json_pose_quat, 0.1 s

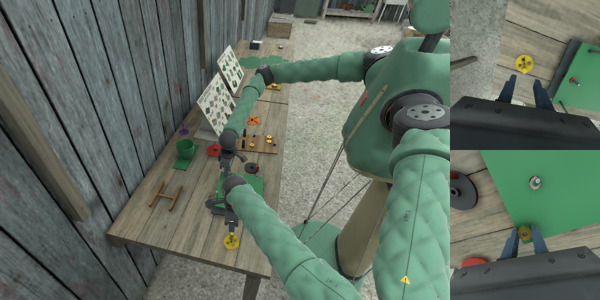R 662 70 64, 0 0 -100, 5 100 0, 26. L 566 396 140, 0 -1 -100, 9 -100 1, 36. Base. Camera 484 890 944, 17 -73 -66, -97 -24 2
{"right": {"position": [0.662, 0.070, 0.064], "rotation": [0.000, -0.026, -1.000, 0.002], "gripper": 0.026}, "left": {"position": [0.566, 0.396, 0.140], "rotation": [0.003, 0.999, 0.046, 0.001], "gripper": 0.036}, "base": [0.000, 0.000, 0.000]}

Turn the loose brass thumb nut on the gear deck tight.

{"right": {"rotation": [0.001, -0.271, -0.962, 0.002], "gripper": 0.000}}
